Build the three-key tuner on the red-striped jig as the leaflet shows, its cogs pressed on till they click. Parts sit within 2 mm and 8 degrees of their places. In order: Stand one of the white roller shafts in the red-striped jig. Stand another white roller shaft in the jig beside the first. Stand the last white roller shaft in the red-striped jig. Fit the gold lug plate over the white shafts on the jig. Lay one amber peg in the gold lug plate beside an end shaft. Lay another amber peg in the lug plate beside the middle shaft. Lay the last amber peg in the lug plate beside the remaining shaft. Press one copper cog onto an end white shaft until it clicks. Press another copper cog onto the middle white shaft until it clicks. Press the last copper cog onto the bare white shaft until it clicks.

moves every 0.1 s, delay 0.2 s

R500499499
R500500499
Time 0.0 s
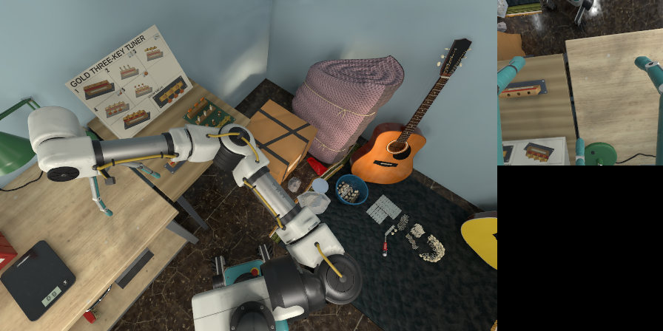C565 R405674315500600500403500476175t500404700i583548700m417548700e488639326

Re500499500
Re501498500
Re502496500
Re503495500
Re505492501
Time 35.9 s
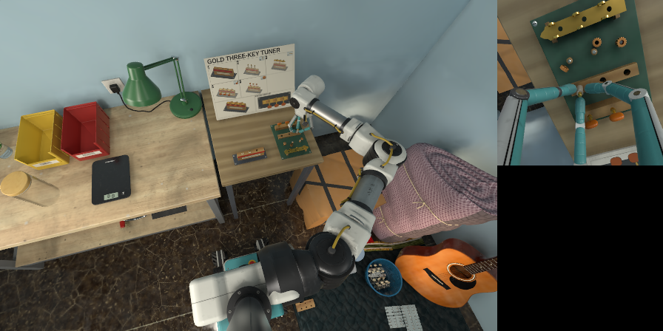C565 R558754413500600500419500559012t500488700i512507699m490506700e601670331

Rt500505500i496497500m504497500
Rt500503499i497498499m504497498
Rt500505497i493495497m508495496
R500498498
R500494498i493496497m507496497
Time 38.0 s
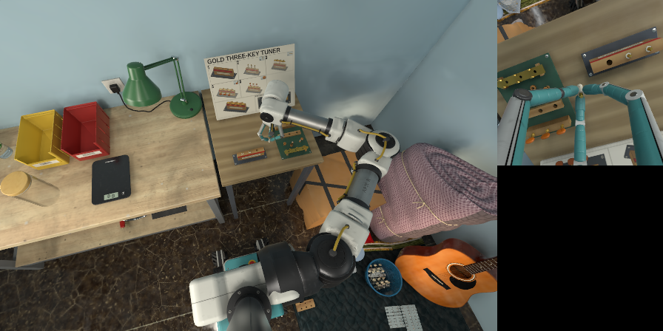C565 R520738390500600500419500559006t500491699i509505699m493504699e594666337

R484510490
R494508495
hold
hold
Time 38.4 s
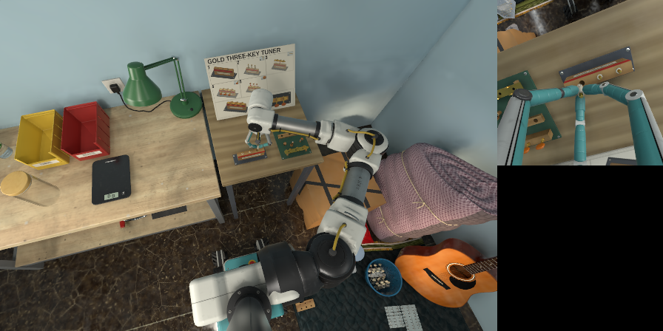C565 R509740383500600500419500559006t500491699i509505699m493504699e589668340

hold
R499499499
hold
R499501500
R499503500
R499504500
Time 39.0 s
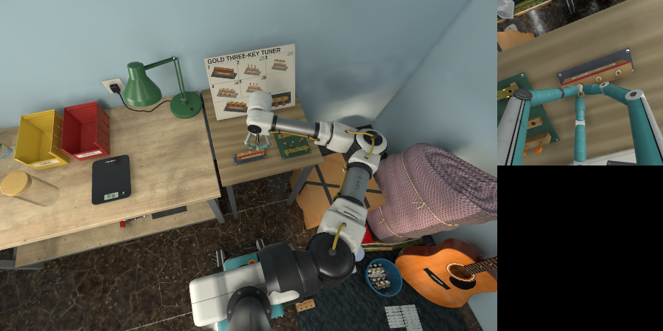C565 R508741383500600500419500559006t500491699i509505699m493504699e589669340

R499505499
R499505499
R499505499
R499504499
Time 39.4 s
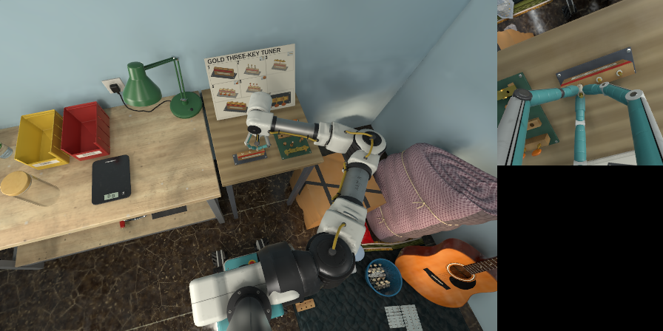C565 R508743383500600500419500559006t500491699i509505699m493504699e589670340

R499505499
R499505499
R499505498
R499505498
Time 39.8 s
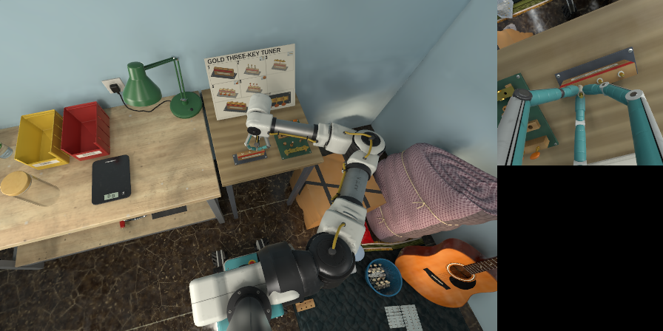C565 R508745383500600500419500559006t500491699i509505699m493504699e589671340

R499505499t500504499i493496497m507497497
hold
hold
R499499499
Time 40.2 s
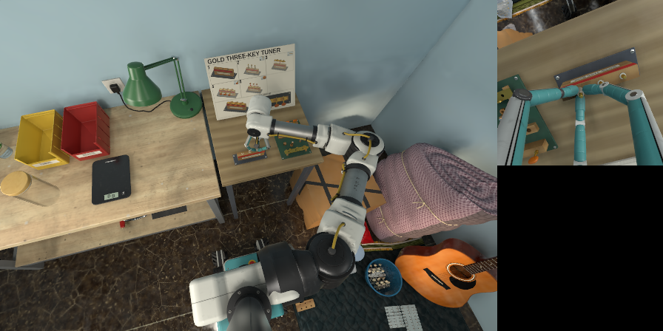C565 R508747383500600500419500559006t500491699i509505699m493504699e589672340

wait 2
Rt500502500i497498499m503499499
Rt500499500i500500501m501500500
Ri501501500m499500500
Rt500498500i501501500m499501500
Rt500498500i502502500m498501500
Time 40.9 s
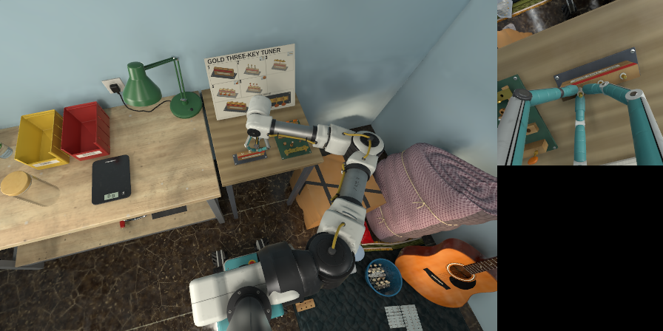C565 R508747383500600500419500559007t500489700i510505700m492504700e589672340

Rt500497500i503502500m497502500
Rt500491500i508505500m491505500
Rt500491500i511506500m491505500
Ri507504500
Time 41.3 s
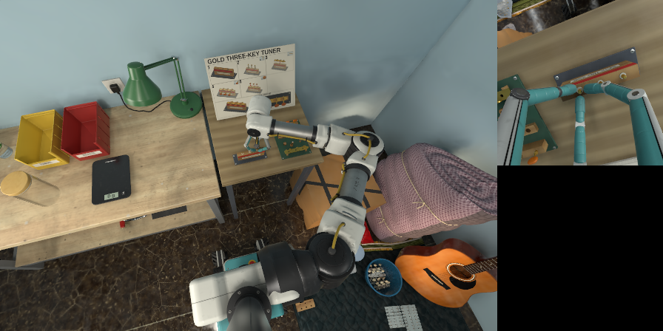C565 R508747383500600500419500559013t500486700i512507699m490506699e589672340

Rt500498500m497502500
R500494498
R500486498e504490500
R508481499500496499500i499500500e506489499
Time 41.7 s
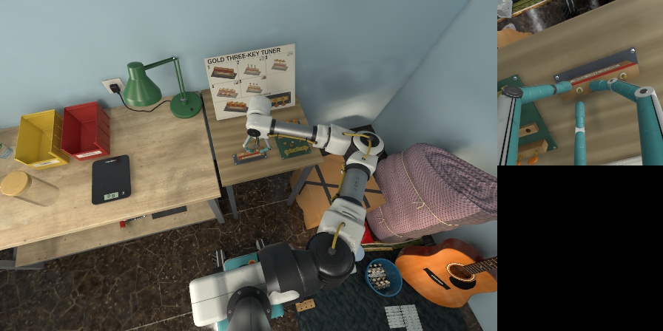C565 R508747383500600500419500559031t500478700i520511699m482510699e589672340

R522482500500489497500e513487495
R537487503499481495500
R549494504499475493500
R554499505498472492500
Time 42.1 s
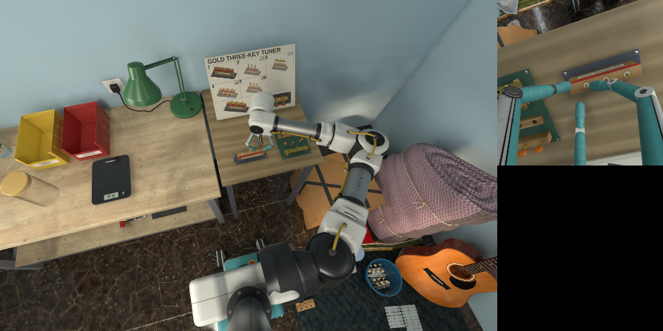C565 R513742384502600500415502553031t500478700i519511699m481511699e591669339

R557502505498470492500
R557502505499470492500
R558502505499470492500
R554502504499472492500
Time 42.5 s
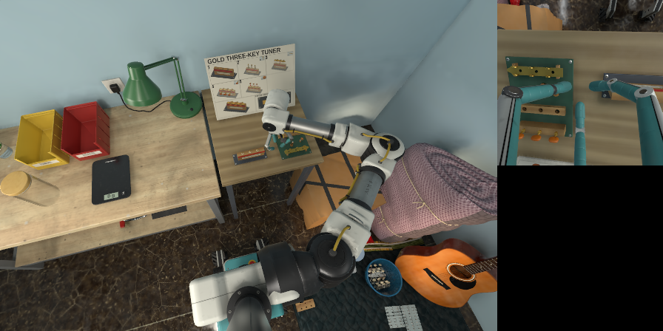C565 R533742386511599500403511521031t500478700i519511699m481511699e599666334

R549502503499474492500e522492482
R540502502499479493500e518495484
R529500502499485495500e513496488
R517499501500491497500
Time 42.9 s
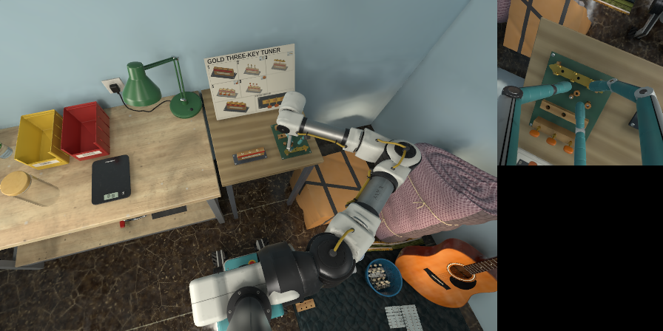C565 R552743388519598504403520488031t500478700i519511699m481511699e608664327

R508499500500495499500
R502499499
hold
hold
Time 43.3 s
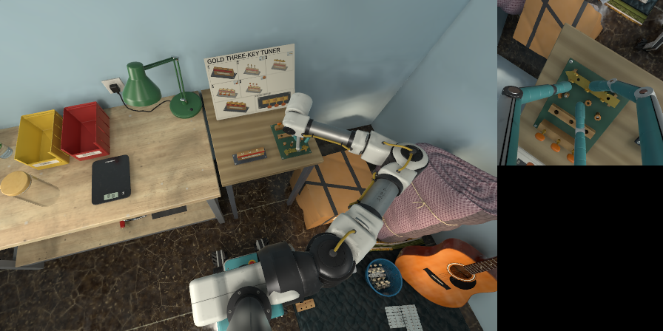C565 R558743388522597506405522476031t500478700i519511699m481511699e611663324

R499506498
R499513498500501499500
R499518498
R499518499
R499516499
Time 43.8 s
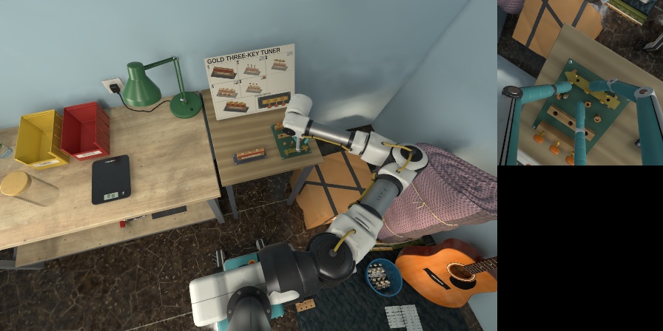C565 R558745388522597505405522476031t500478700i519511699m481511699e611664324

R499515498
R499513498
R499511499
R499507499
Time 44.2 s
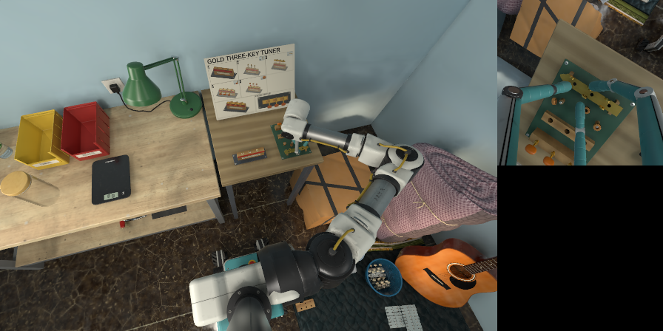C565 R558752388522597505405523477031t500478700i519511699m481511699e610666324

hold
hold
hold
Rt500503500i498499500m502499500
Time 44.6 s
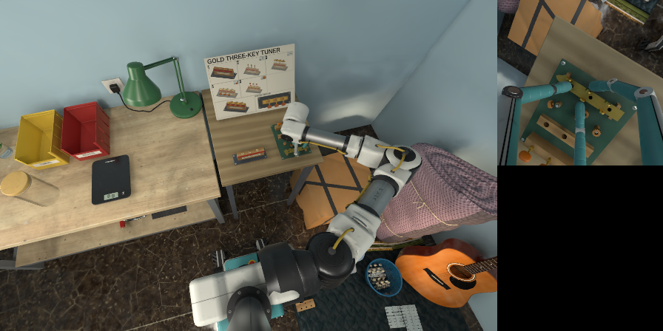C565 R558755388522597505405523477031t500478700i519511699m481511699e610667324

Rt500505500i496498500m504498500
Rt500505500
Rt500505500i496498500m504498500
Rt500505500i496498500m504498500
Rt500505500i496498500m504497500
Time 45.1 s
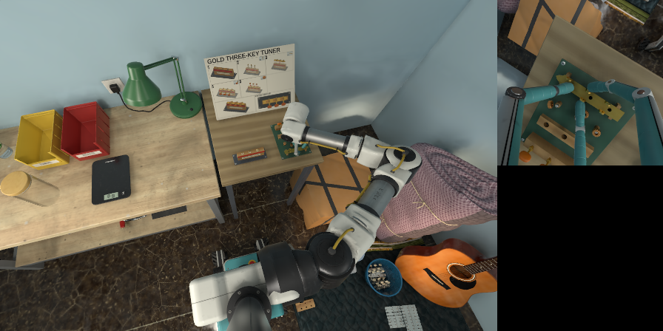C565 R558755388522597505405523477023t500483700i516510699m485509699e610667324

Rt500505500i501500500m500500499
Rt500505500m500501500
Rt500505500
Rt500505500
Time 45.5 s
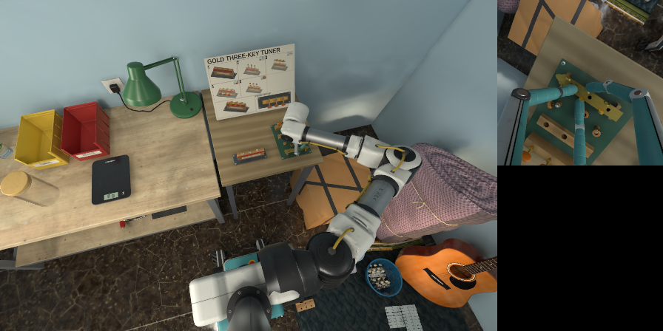C565 R558755388522597505405523477016t500489700i515508700m486507700e610667324

Rt500505500
Rt500504498i493497498m507496497
Rt500502500i498499500m503498500
Ri499500500m501499500
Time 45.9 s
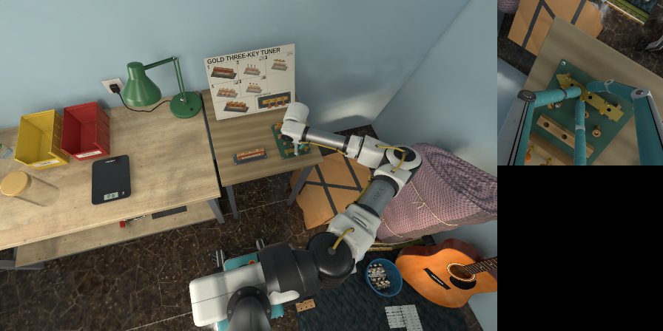C565 R558755388522597505405523477013t500496700i516509700m485508700e610667324

Rt500504499i494498498m506498498
Rt500508497i489495496m511495496
Rm511495496
hold
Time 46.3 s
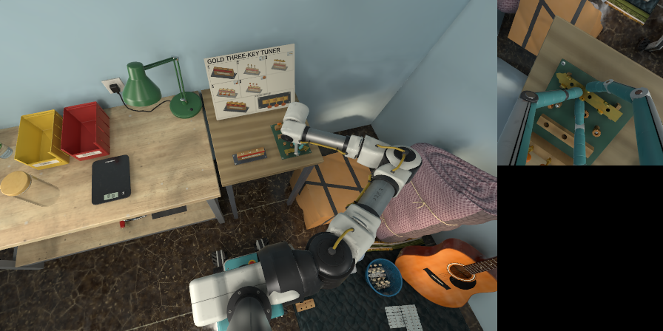C565 R558755388522597505405523477010t500498699i515508700m487507700e610667324

R499497499
R499489499
R499479499
R499468499
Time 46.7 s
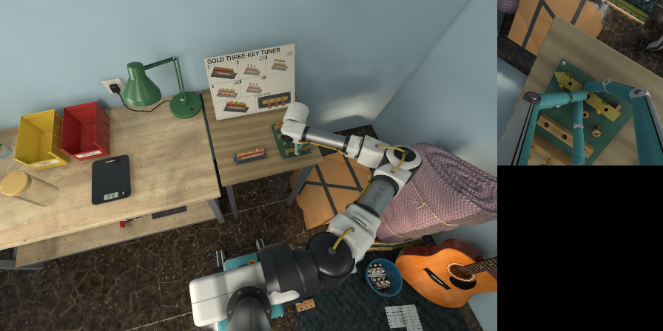C565 R558755388522597505405523477009t500505696i514506699m487504699e610667324

R497462498
R486465497
R473472495e490491511
R458483494
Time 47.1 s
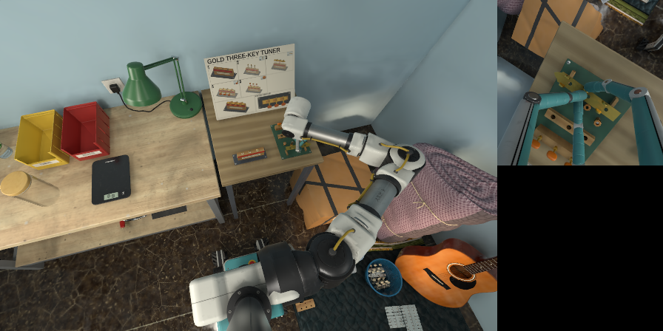C565 R558746388522597506405523477009t500505696i514506699m487504699e610665324

R448492493
R442497492
R441499491
R441499491e464505524
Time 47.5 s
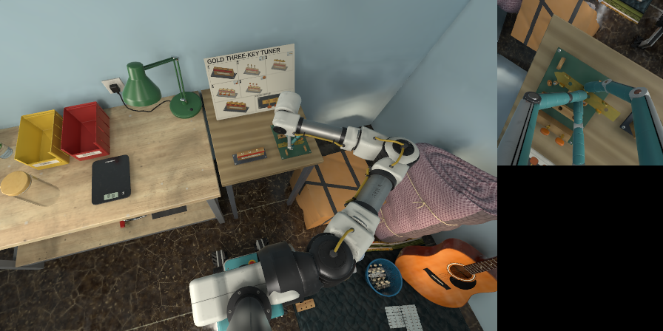C565 R546739387522597505405523477010t500505696i514506699m487504699e604663330

R441499491e463502523
R441498491
R442499491
R446500492500500501500
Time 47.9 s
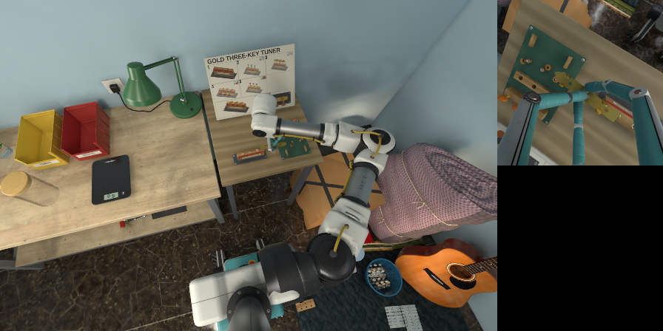C565 R526739384522597505405523477010t500505696i514506699m487504699e591665339

R454502493
R469507495
R483510497
R494509498
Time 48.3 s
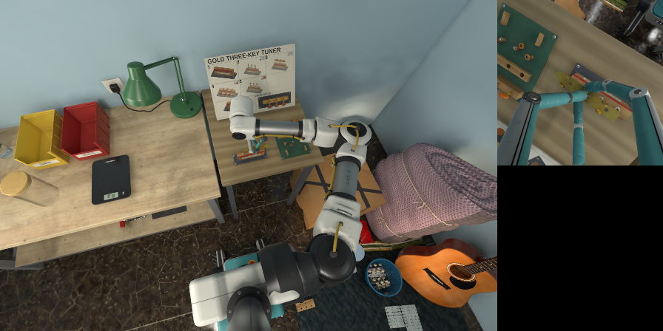C565 R507740382522597505405523477010t500505696i514506699m487504699e577666346

hold
hold
hold
R499499499501499500500
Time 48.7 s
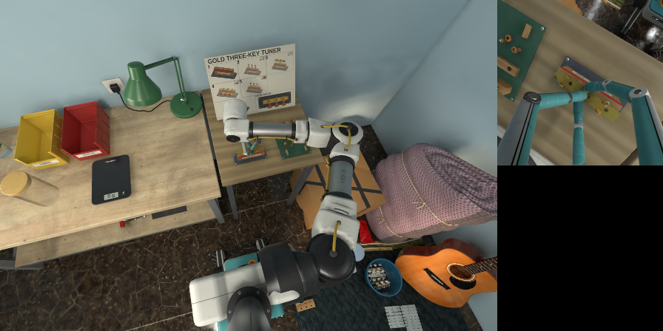C565 R503743382522597505405522477010t500505696i514506699m487504699e574668347

R499500498501497500500
R500502498502495500500
R500503498502494500500
R500504498502495501500
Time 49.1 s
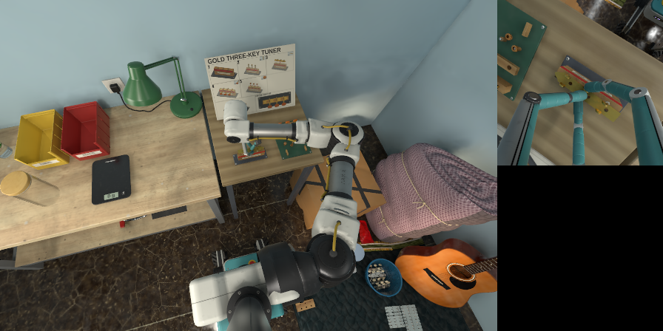C565 R503743382522597506406522475010t500505696i514506699m487504699e574668347

R499504499
R499504498
R499504498
R499504498
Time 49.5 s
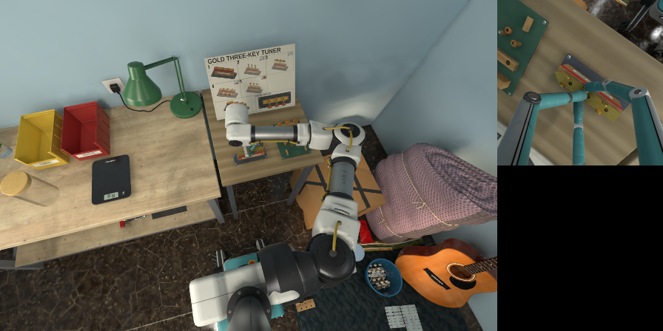C565 R503745382520597509407522471010t500505696i514506699m487504699e575669346

R499504499
R499503499
hold
R499500499
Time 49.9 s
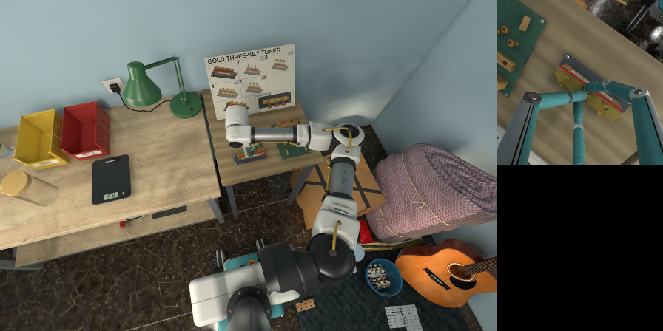C565 R503747382520597509407522471010t500505696i514506699m487504699e575670346

hold
hold
Ri495498499m505499499
Ri500500501m500500501
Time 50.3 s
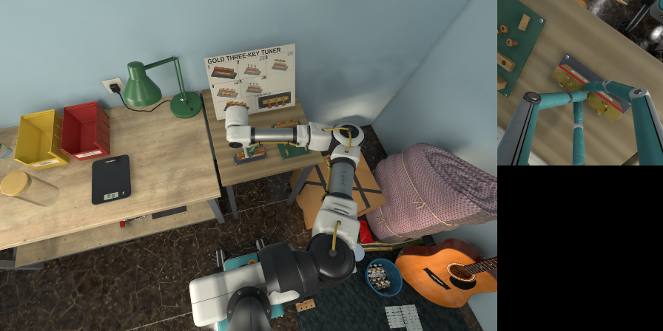C565 R503747382520597509407522471010t500505696i514506699m487504699e575670346

Rt500499500i501501500m499501500
Rt500498500i501501500m499501500
Rt500497500i502501499m498501499
Rt500497500i502502499m498502499
Rt500485502i507505500m494505500
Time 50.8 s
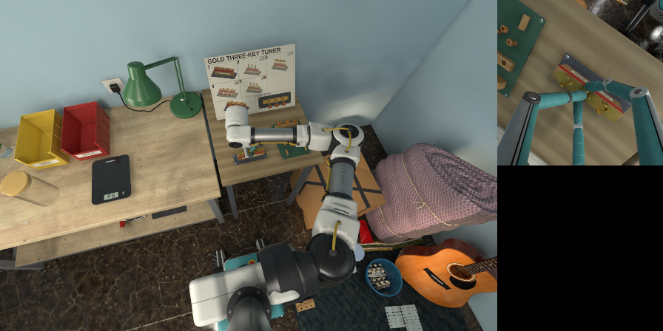C565 R503747382520597509407522471011t500504696i516506699m486504700e575670346

Rt500479503i508507501m493507501
Rt500481502i505505501m495505501
Rt500490501i501502500m499502500
Rt500494501i498499500m502500500
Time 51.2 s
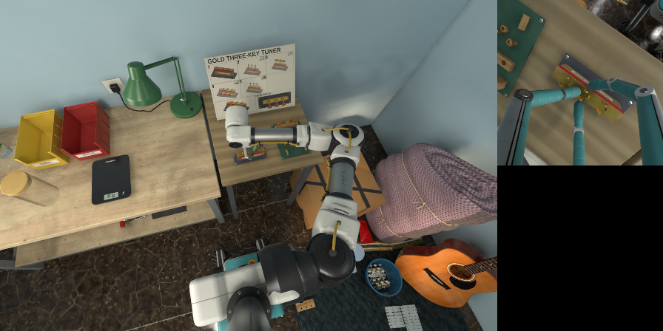C565 R503747382520597509407522471024t500490698i522511699m481509699e575670346

Rt500494501i497499500m503499500
R501494499t500493501i496498500
R501484499t500493502m501500500
R508478504499494500500t500493502
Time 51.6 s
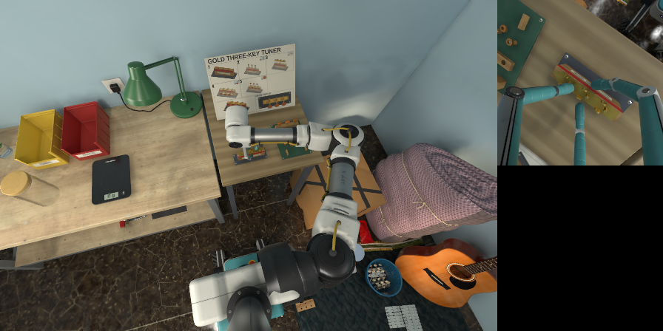C565 R503747382520597509407522471030t500483698i522512699m480511700e575670346

R518479513498485502500t500500501
R530485522498476503500t500503499e534486488
R539491528497470505500
R543496531497467505500
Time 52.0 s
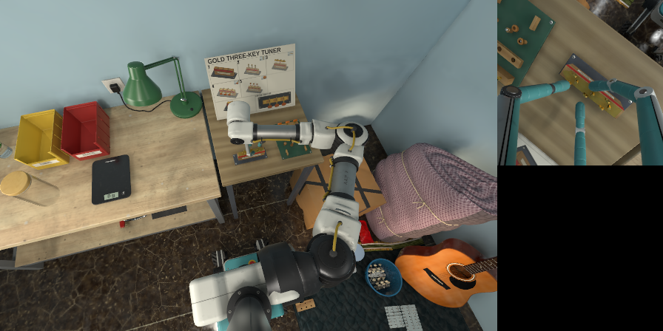C565 R506742383519598510409521464032t500475700i519511699m481511700e578667346

R544498533497466506500
R543498533497466506500
R544498533497465506500
R544499533497465505500
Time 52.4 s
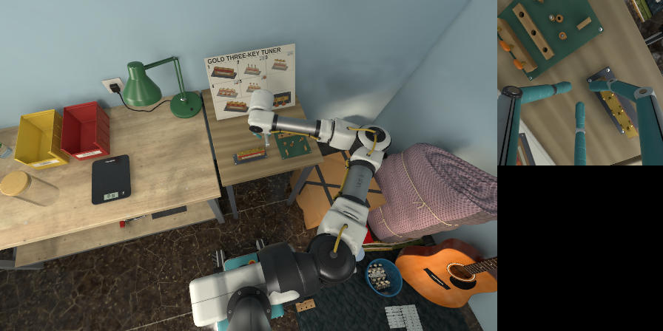C565 R519740394509599511428514432030t500479699i519511699m481511700e592664339

R544499534497465505500
R543499534497465506500e508495495
R543499534497465506500
R543498533498466506500
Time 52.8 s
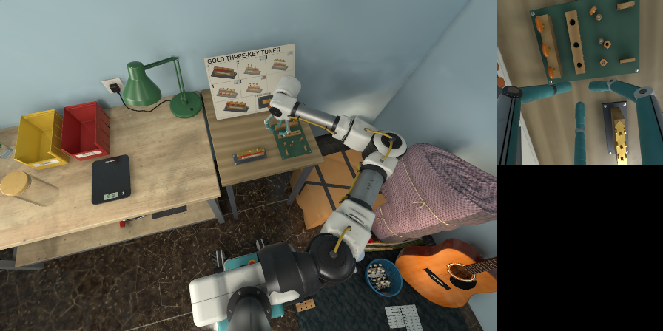C565 R534740406498600508462506408030t500479699i519511699m481511700e599663334

R542498532498467505500
R536499528498471504500
R526499521499477503500
R516499512499485502500
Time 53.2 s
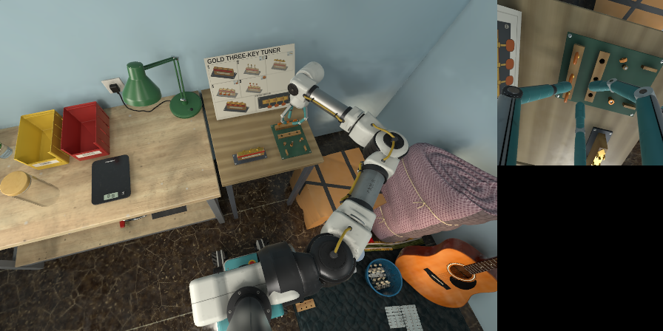C565 R549740418488599501502501400030t500479699i519511699m481511700e598662335

R507498505
hold
hold
hold
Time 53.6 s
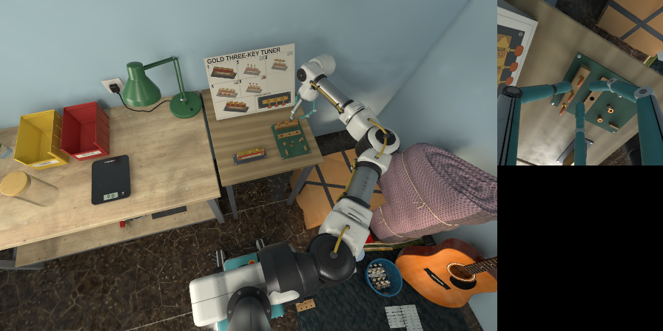C565 R556740424485599496523500403030t500479699i519511699m481511700e594662338

R499505498501500500500t500502500i498499500m503498500
R500512498t500504500i496498500m504497500
R500518498t500504500m504498500
R499517499t500501500i499500500m502499499
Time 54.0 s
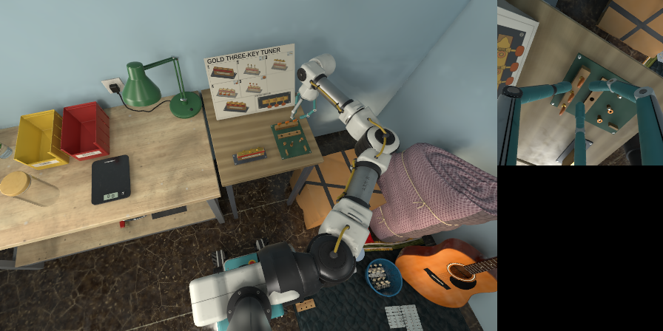C565 R556741424485599496524500403029t500479699i519511699m482510700e594662338

R499516499t500505498i494496498m507496497
R499513499t500501500i499499500m501500500
R499508499t500503499i497498499m503498499e495502503
R499503498t500505499i494497498m506496498
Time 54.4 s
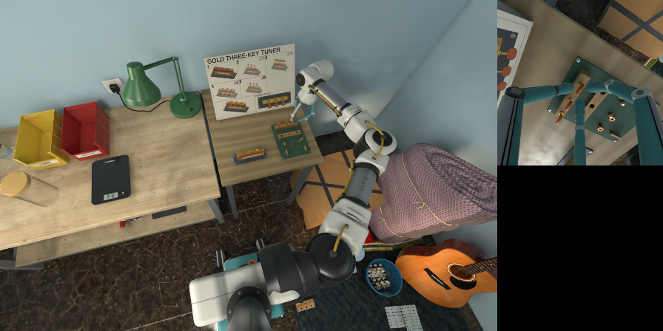C565 R556747424485599496524500403020t500483699i515509699m487508699e593665338

Rt500499501i501501501m498501501
hold
Rm494504502
Rt500502501i499499501m501500501
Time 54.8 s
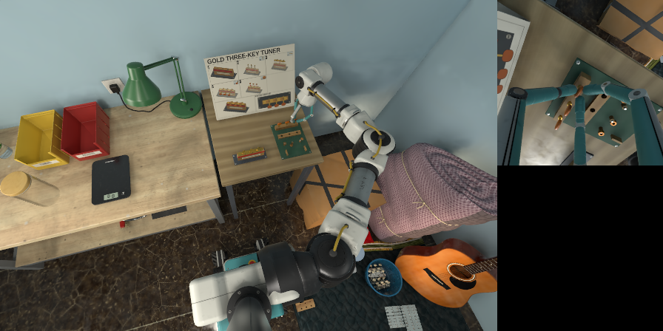C565 R556750424485599497524500403009t500487698i510506697m492505697e593666338

Rt500505500i496498500m504498500
Rt500506500
Rt500506500i495497500m505497500
Rt500506500
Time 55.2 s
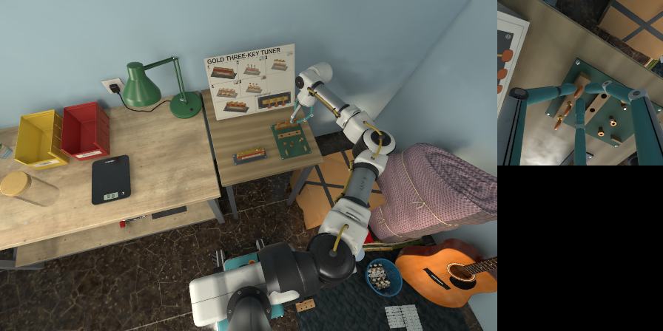C565 R556750424485599497524500403014t500486700i512507700m488507700e593666338

Rt500502499i499499499m501499499
Rt500506497i494496497m506496497
Ri493495496m507495496
R499497498t500506498
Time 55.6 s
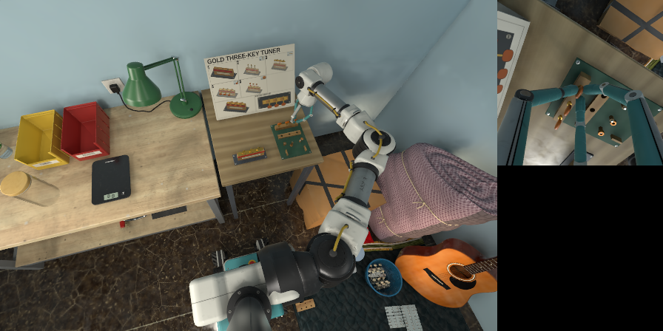C565 R556750424485599497524500403008t500490701i509506700m491506700e593666338

R499489498i497496498m505495498
R499479499t500505499i499497500m503496499
R499468498
R499463496501500500500
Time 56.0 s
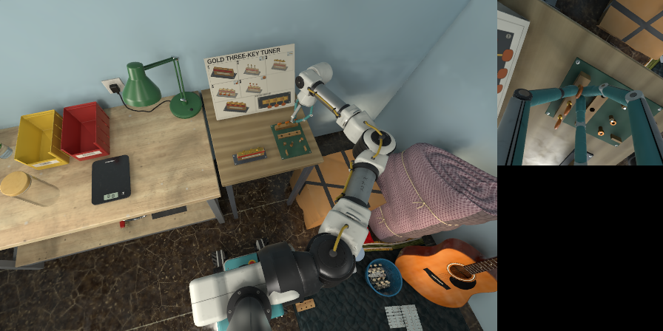C565 R556749424485599497524500403005t500491699i507505698m492506699e593665338

R498466490507500502500t500505498
R498472482515500504500
R497482473523500506500
R496489467528500507500t500506498i498496499m504495498
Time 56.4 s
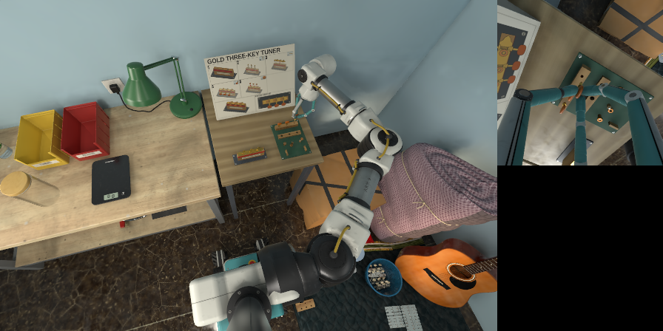C565 R556738423484599499524503403006t500490700i507505699m492506699e597662335

R494494465531500508500m504494498
R492496464532499509500i497495498
R491497465531499509500
R491497467530499509500
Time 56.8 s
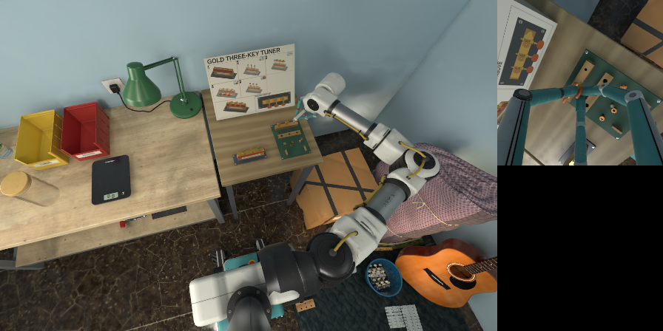C565 R555733416479593530522535409006t500490700i507505699m492505699e618662316

R492498471526499508500
R493498475522499507500
R494499479518499505500t500507498i499496499m504494498
R494499481517499505500
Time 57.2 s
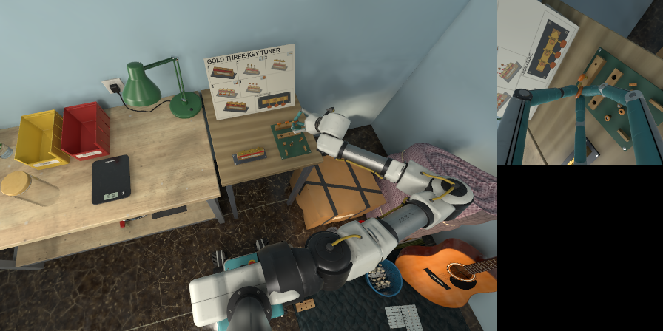C565 R552731408471574561517567428005t500490700i507505699m492505699e630660295

R494500482517499505500
R495500482517498504500
R495501482516498504500
R495501482516498504500
